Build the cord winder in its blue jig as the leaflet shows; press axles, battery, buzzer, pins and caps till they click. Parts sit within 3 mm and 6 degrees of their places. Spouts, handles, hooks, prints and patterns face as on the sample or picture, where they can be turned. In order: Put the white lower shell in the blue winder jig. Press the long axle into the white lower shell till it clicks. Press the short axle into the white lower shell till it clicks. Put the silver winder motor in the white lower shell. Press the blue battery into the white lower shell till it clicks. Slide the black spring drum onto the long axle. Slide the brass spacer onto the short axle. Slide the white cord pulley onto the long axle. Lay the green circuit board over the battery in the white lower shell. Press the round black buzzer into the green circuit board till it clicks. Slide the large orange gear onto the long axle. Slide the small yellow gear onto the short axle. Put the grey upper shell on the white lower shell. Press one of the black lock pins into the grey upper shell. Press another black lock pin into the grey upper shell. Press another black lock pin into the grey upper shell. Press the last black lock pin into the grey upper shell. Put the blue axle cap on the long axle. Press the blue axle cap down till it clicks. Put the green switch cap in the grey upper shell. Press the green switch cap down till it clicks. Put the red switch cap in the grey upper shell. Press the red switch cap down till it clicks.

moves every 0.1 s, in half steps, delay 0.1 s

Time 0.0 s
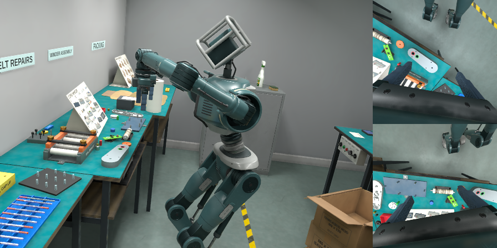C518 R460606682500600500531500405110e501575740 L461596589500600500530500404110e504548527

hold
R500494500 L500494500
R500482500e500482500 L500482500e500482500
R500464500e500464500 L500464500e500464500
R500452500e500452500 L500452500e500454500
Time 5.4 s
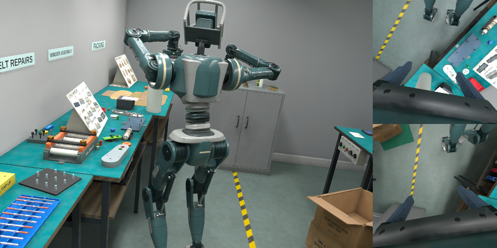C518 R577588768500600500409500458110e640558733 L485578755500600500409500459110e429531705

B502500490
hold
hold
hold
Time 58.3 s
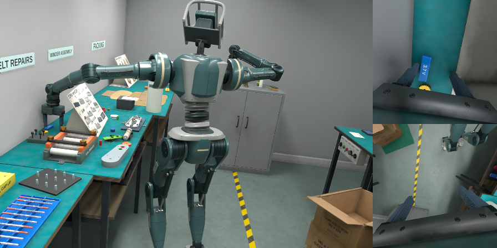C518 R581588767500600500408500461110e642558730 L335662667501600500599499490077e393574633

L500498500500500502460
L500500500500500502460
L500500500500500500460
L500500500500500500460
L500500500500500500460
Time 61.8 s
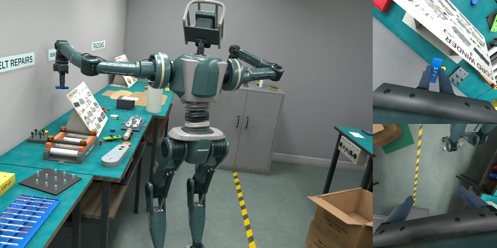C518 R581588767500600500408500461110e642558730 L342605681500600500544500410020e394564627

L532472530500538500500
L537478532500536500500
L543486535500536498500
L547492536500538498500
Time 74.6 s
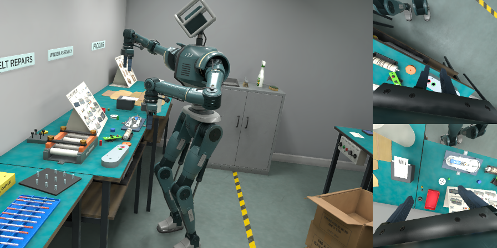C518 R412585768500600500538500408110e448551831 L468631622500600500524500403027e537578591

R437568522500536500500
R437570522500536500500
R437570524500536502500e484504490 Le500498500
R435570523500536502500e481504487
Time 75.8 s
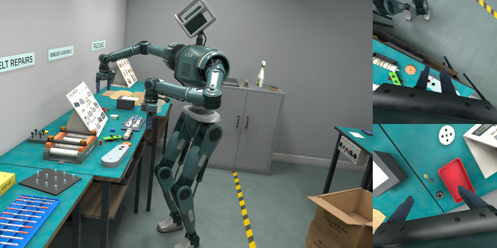C518 R372631782501600499461500408110e433552818 L468631622500600500524500403027e537578591

R435578521500536502500e456542438
R442576519500532500500
R453570515500526500460
R469556509500516502460
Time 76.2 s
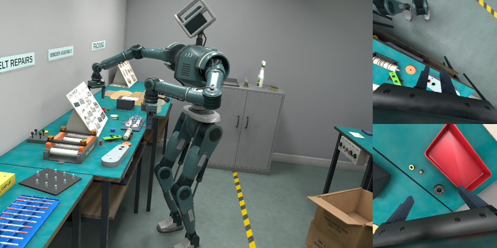C518 R358647786501600499439500421110e423560805 L468631622499600500524500403027e537578591

R483540504500508502460
R494520501500504502460
R498506500500500502461
hold
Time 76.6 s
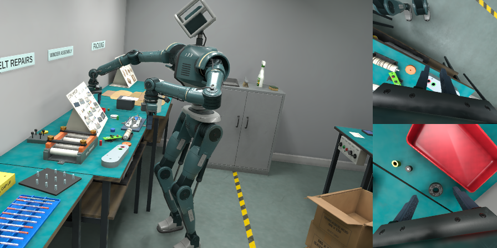C518 R354657788501600499432499426083e420568797 L468631622500600500524500403027e537578591

R500498500500500500500
R500500500
hold
hold
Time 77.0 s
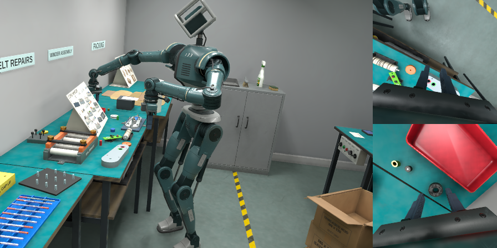C518 R354657788500600499432499426053e420568797 L468631622500600500524500403027e537578591

hold
R500512498
R501526496
R501532496
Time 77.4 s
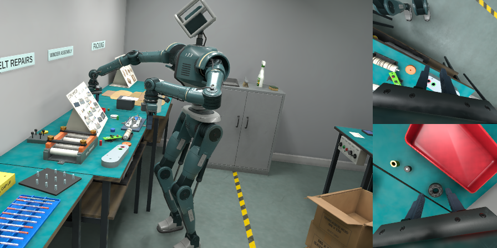C518 R354658788500600499432499426053e420568797 L468631622500600500524500403027e537578591

R500526498
R500516500
hold
hold
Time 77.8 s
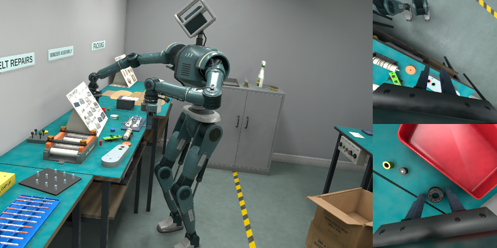C518 R354663787500600498432499426053e420572794 L468631623500600500524500403027e537578591

R500498500500500500480
hold
hold
hold
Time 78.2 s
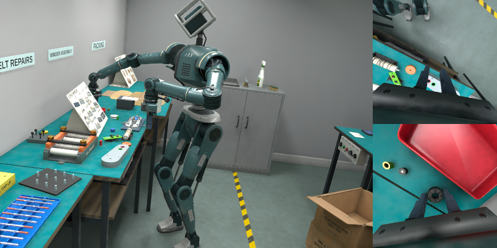C518 R354663787500600498432499426038e420572794 L468631622500600500524500403027e537578591

hold
hold
R500500500500500500493
R500500500500500500504
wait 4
R502482499
R509462496500502500500
R531448485500510500500
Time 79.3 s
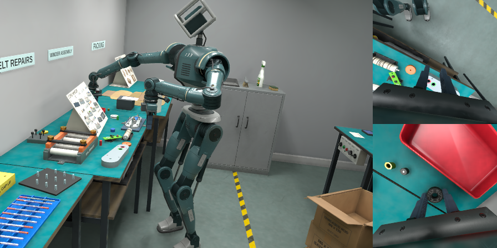C518 R355660787500600499432499426037e420571795 L468631622500600500524500403027e537578591

R552444472500518500500
R572450458500524500500
R586460445500526498500
R588470435499526498500
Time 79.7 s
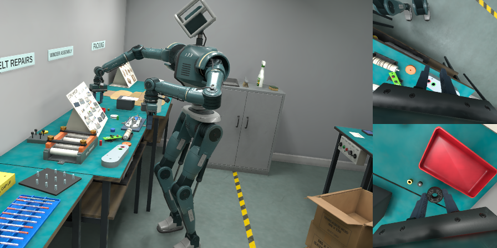C518 R367649781499600499423499436037e425559808 L468631622500600500524500403027e537578591

R584476428499526498500
R581482423500524498500
R580488419500524498500
R576490416498524500500
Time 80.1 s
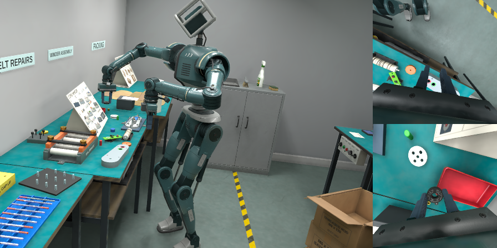C518 R384645766500600500413500451037e430556815 L468631623500600500524500403027e537578591

R574492415500524500500
R574492415500522498500
R572494415500522498500
R572494415498522500500
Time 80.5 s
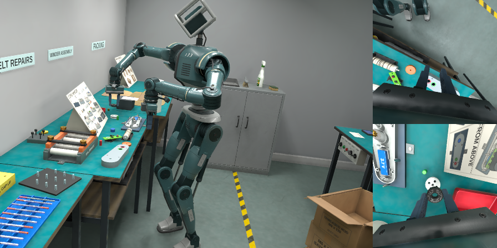C518 R400643748500600500406500466037e427555811 L468631622500600500524500403027e537578591

R572496415498522500500e470496447
R572496415500524500500
R572494415500524500500
R572494415500522498500
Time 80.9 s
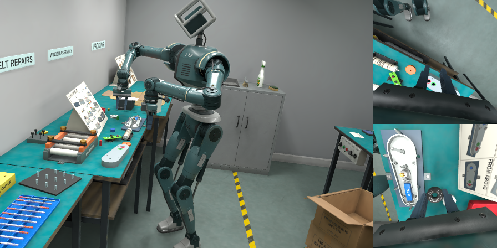C518 R416642730500600500402500482037e421555800 L468631623500600500524500403027e537578591

R572496415499522498500
R567500420498522500500e476508414
R563504427500518500500e480506413
R546510446500514500500
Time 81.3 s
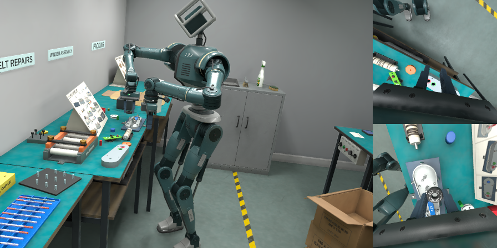C518 R431641713500600500400500497037e415557783 L468631622500600500524500403027e537578591

R529514466500510500500
R512510484
hold
hold
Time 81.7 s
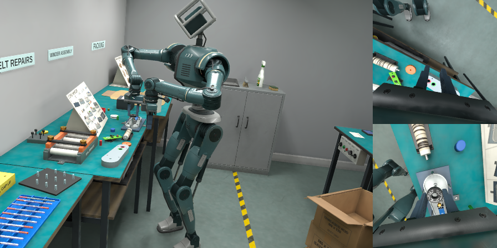C518 R437644707500600500400500503037e413559772 L468631623500600500524500403027e537579591

hold
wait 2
R498504500
R498508500
R498512500
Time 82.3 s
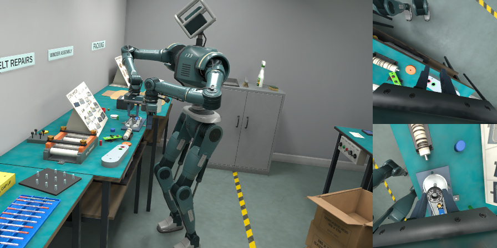C518 R436644707500600500400500503037e413559772 L468631622500600500524500403027e537579591

R498512500
R500512500
R502510500
R502510500
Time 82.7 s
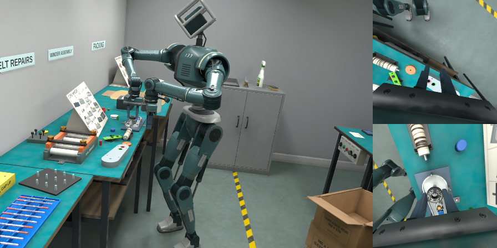C518 R436647707500600500400500503037e413561771 L468631622500600500524500403027e537579591

R500512500
R498512500
R500510500
R500510500
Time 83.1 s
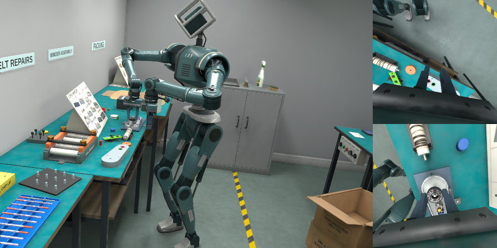C518 R436649706500600500400500503037e413562771 L468631622500600500524500403027e537579591

R500512500
R500512500
R500510500
R500510500
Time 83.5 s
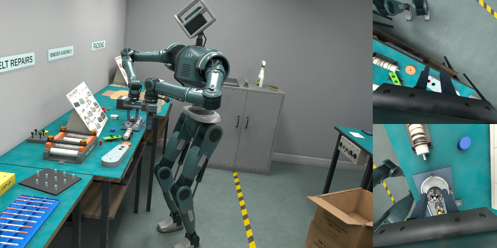C518 R436651707500600500400500503037e413564770 L468631622500600500524500403027e537579591

R500512500
R500512502
R500510502
R500510500
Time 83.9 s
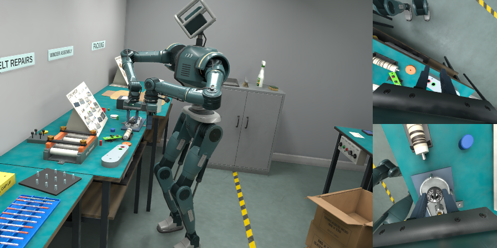C518 R436654707500600500400500503037e413565770 L468631622500600500524500403027e537579591

R500510498
R500512500
R500512500
R500510500
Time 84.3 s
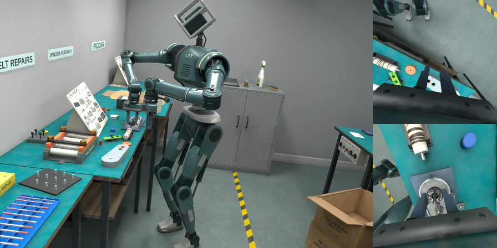C518 R436656707500600500400500503037e413567770 L468631622500600500524500403027e537579591

R500510500
R500512500
R500510500
R500506500
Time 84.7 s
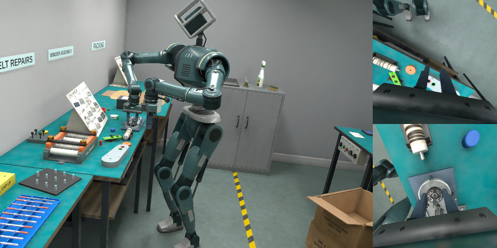C518 R436659707500600500400500503037e414568769 L468631622500600500524500403027e537579591

hold
hold
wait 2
R500500500500500500510
R500500500500500500506
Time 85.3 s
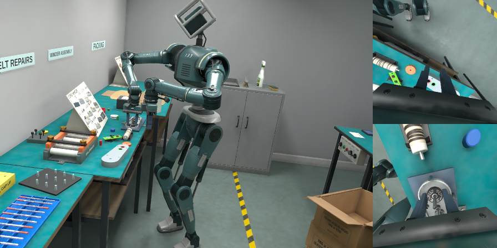C518 R436659707500600500400500503037e414569769 L468631622500600500524500403027e537579591

hold
hold
R500496500
R500478500
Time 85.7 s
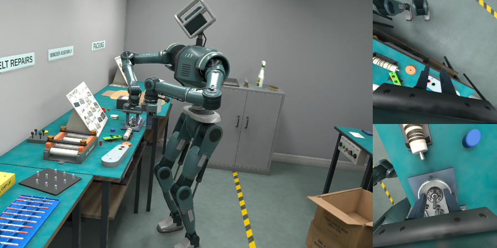C518 R436659707500600500400500503043e414569769 L468631622500600500524500403027e537579591

R500458500
R499448504e497464514
R499452512500502500480
R495462536500508500500
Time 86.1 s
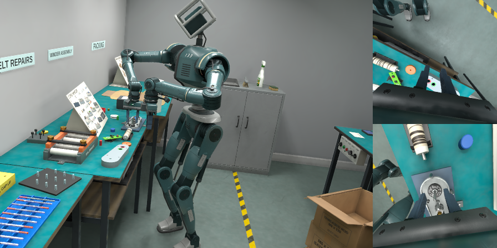C518 R436652707500600500400500503043e413564771 L468631622500600500524500403027e537578591

R489472561500516500500
R479482585500522500500
R470490596500524500500
R458496595500522500500e537486602
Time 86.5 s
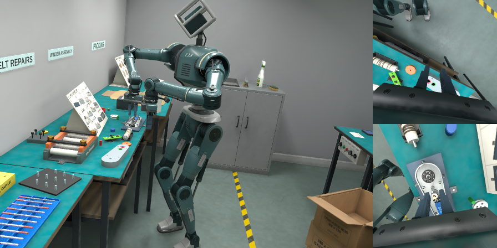C518 R434645719500600499401500513023e415560785 L468631622500600500524500403027e537578591

R446502592502522500500
R439506588502522499500
R438508586500522498500
R434508583500522500500
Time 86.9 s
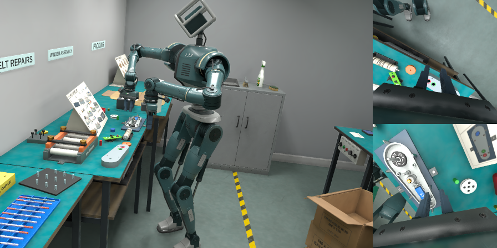C518 R423645738500600500404500530023e424558806 L468631622500600500524500403027e537578591

R434510583500522502500
R432510582502520500500
R432510582502520500500e527496531
R431510580500520500500e523494524
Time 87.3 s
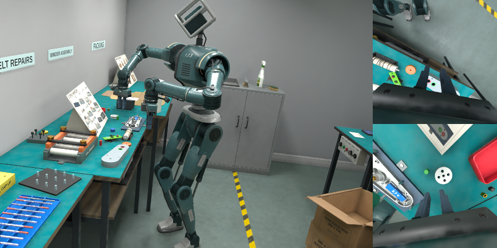C518 R409647755500600499410501544023e433558818 L468631623500600500524500403027e537578591

R431512580500522500500
R433512580502520500500
R433514580502520500500
R437520573500518502500
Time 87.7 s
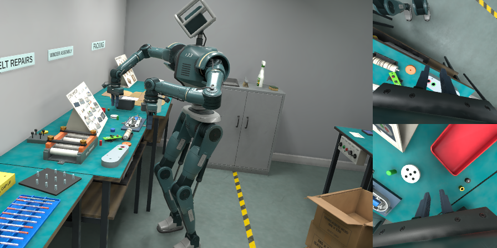C518 R394650772501600499418501557023e437558822 L468631622500600500524500403027e537578591

R445526563500516502500
R465532541500510500500
R483532520502506500500
R494520507
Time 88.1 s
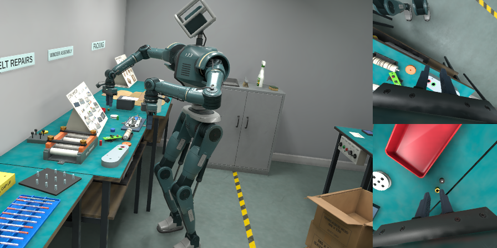C518 R383655785501600499425501566023e435559821 L468631623500600500524500403027e537578591

hold
R500500500
hold
R500502500
R500510498
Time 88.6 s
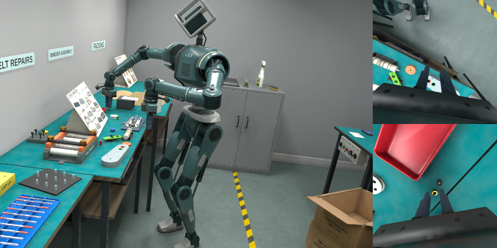C518 R382657786500600500426501567023e434560819 L468631622500600500524500403027e537578591

R500518498498500500500
R500522498
R502520499
R500512500
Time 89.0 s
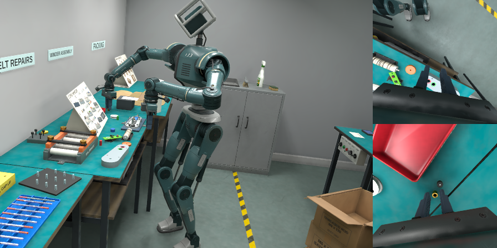C518 R382661786501600499426501567023e433561818 L468631622500600500524500403027e537578591

hold
hold
R500500500500500500485
hold
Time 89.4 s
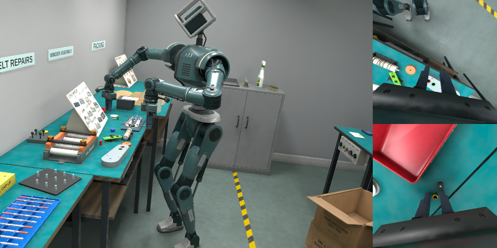C518 R382662786500600499426501567023e433562818 L468631623500600500524500403027e537578591

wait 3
R500500500500500500495
hold
hold
R502482499
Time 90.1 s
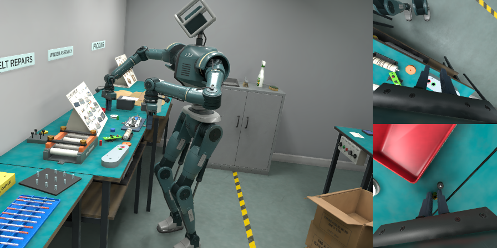C518 R382662786500600499426501567013e433562818 L468631622500600500524500403027e537578591

R506464493502498500500
R519454474502492500500
R534454453500486500500e513480515
R549460434500482500500
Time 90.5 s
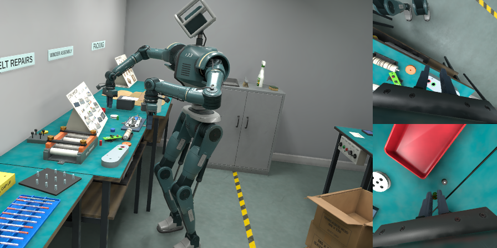C518 R385655782500600500423500564013e435560820 L468631623500600500524500403027e537578591

R561470420500478500500
R567478413500476500500
R567482413499474498500
R565484413499474498500
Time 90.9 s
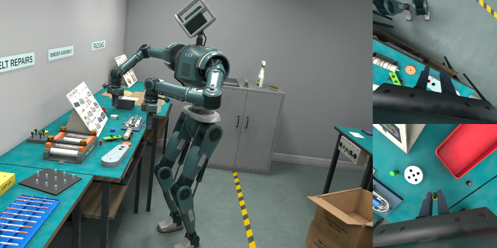C518 R398649766499600500414500551013e435558821 L468631622500600500524500403027e537578591

R565486413500476500500e467494465
R567486413500476500500e462490456
R567488413500476500500
R567490413500476498500
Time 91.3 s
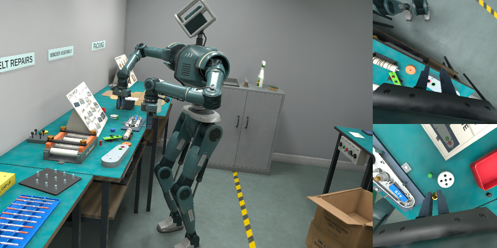C518 R412645748500600500406500534013e429556814 L468631622500600500524500403027e537578591

R567490411499474498500
R565490411498474500500
R565494413498476500500e458500409
R561504418500478500500
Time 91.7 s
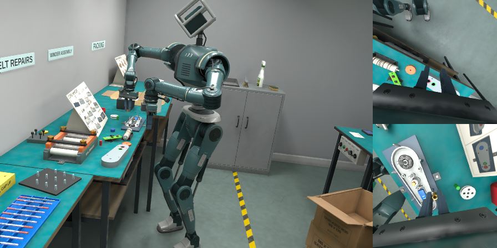C518 R426643729500600500401500516013e420557800 L468631623500600500524500403027e537578591

R555514429500480500500
R539524452498486500500
R518528476498492500500
R504520493
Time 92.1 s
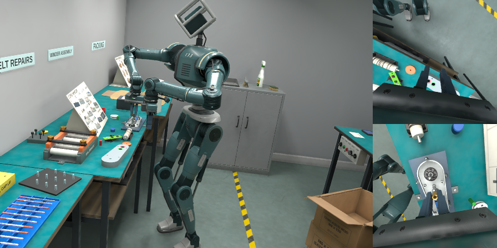C518 R436647716500600500400500504013e414559782 L468631622500600500524500403027e537578591

R500508498
hold
hold
R500502500
R498506501
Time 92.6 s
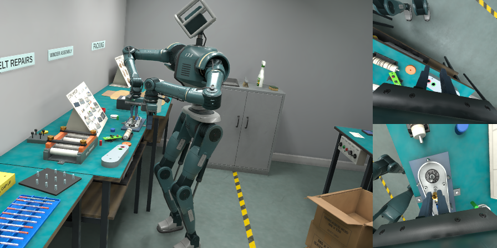C518 R437649716500600499400500503013e414561780 L468631622500600500524500403027e537578591

R498510501
R500510500
R502510500
R500510500
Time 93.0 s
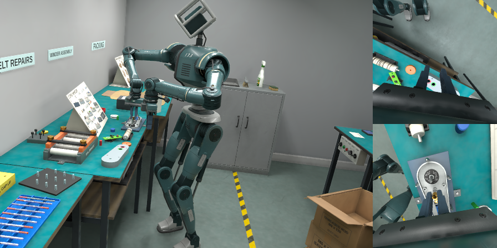C518 R437651716500600499400500503013e414562780 L468631622500600500524500403027e537578591

R500510500
R500510500
R500510500
R500510500
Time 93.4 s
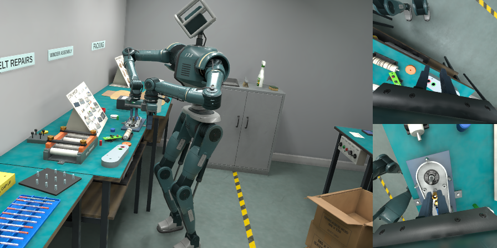C518 R437653716500600499400500503013e414563779 L468631622500600500524500403027e537578591

R500510500
R500510500
R500510500
R500510500
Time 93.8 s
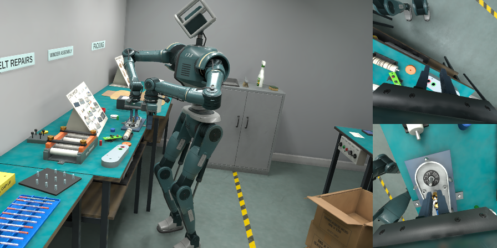C518 R437655716500600499400500503013e414565779 L468631622500600500524500403027e537578591

hold
R500502500
hold
hold
hold
R500500500500500500510
R500500500500500500506
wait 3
